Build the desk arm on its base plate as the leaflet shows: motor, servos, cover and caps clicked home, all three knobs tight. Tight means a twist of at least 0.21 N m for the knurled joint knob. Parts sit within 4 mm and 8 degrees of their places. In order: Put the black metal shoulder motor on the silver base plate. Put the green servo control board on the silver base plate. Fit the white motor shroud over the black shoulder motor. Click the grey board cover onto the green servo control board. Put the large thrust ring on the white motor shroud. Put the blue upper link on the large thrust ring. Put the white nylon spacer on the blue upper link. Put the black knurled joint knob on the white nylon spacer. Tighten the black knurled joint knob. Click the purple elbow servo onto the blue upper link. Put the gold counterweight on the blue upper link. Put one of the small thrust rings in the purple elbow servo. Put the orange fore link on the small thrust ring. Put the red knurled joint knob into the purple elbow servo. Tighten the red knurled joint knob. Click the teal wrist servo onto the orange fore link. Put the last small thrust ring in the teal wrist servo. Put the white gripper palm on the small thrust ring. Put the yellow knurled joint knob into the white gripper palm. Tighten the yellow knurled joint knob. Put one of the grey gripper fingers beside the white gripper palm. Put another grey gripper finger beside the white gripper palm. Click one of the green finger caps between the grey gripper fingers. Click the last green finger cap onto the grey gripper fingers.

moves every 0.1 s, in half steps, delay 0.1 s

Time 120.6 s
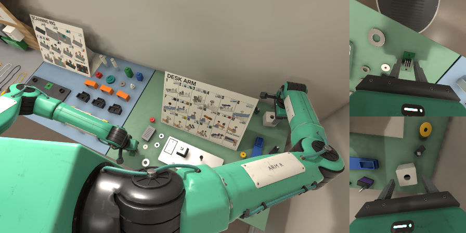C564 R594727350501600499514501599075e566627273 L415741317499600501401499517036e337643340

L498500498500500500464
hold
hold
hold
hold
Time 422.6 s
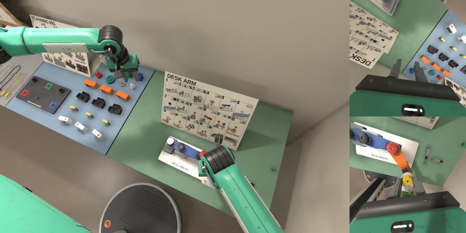C564 R513696278501600499600499500033e549622194 L432665372500600500400500504037e341595360

R498494498
R498484498
R500472498500498500500
R506464500500492500500
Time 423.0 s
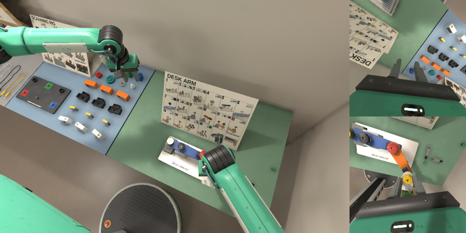C564 R514693278500600499600500500033e549621194 L432665372500600500400500504037e341595360

R518464499500482500503
R536474497500466500500
R550492496502454500500
R560518496502444500500
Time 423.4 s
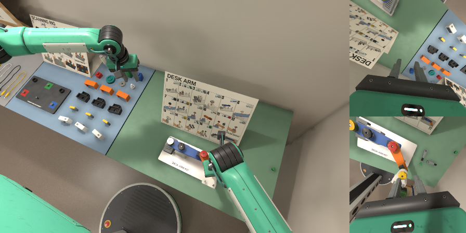C564 R521688278501600499597500523036e551616191 L432665372500600500400500504037e341595360

R562544496500440500500
R562566496500440498500
R558582498502444498500
R554590498502446500500
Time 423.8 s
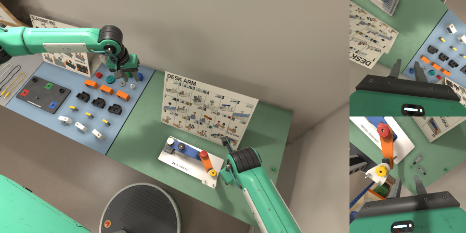C564 R534701277501600499580500561036e551616190 L433665372500600500400500504037e341595360

R552596496500448500500
R550596496500452500500
R546596497502454498500
R538592497502462498500
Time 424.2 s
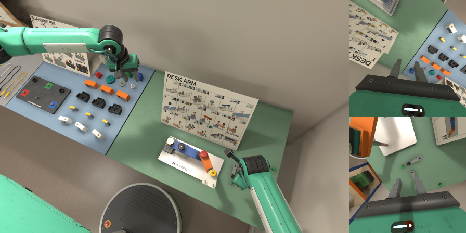C564 R545722277500600499553501585036e549623194 L433665372500600500400500504037e341595360

R528586496500472498500
R516566499500482500500
R508546499502490500500
R502522498502496498500
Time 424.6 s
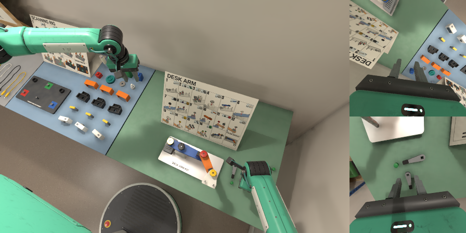C564 R550737276500600499540501592036e546630198 L433665372500600500400500504037e341595360

hold
hold
hold
R498510500
